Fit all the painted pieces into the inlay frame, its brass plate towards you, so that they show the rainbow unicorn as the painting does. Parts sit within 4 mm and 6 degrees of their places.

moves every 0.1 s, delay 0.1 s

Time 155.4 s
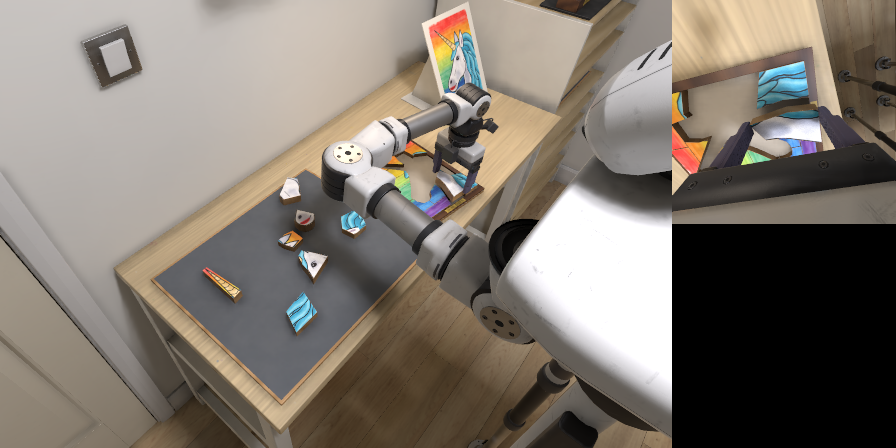C547 R576697468499600500564501423091e506637410

hold
hold
hold
R500500501
hold
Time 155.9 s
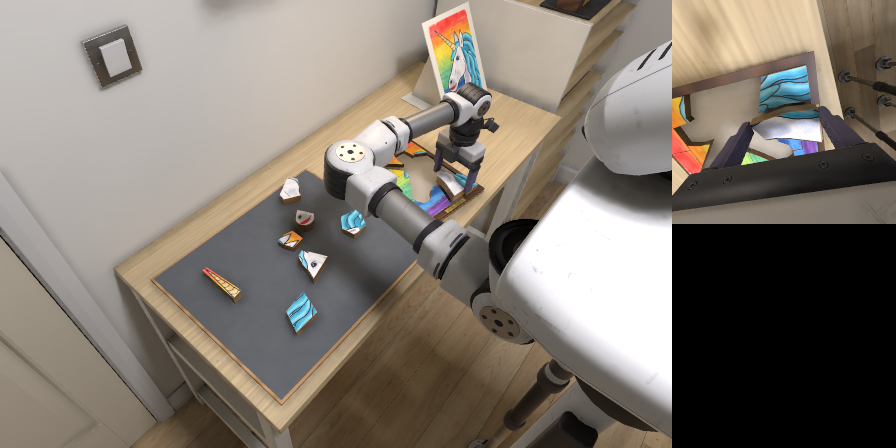C547 R576697469498600500563501423091e507637411

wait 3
R500501501500500499500
R500502501
R500502500
R500503500
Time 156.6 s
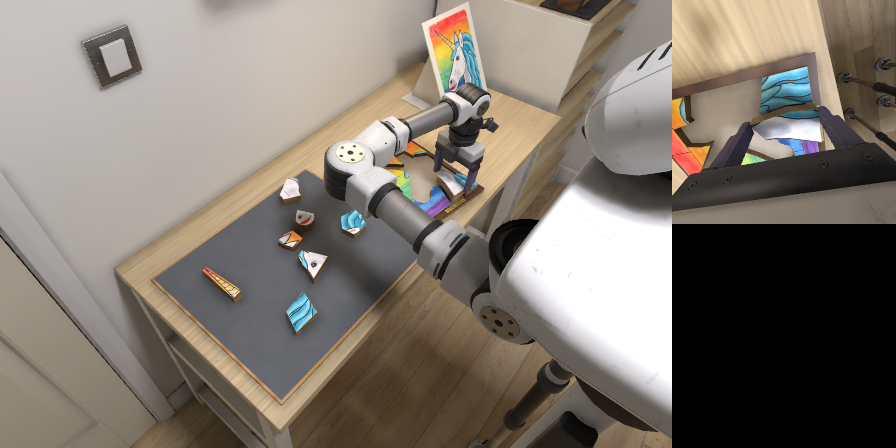C547 R576698469499600499563500423091e507638411

R500504500
R500504500501500500500
R500502501
R500502501
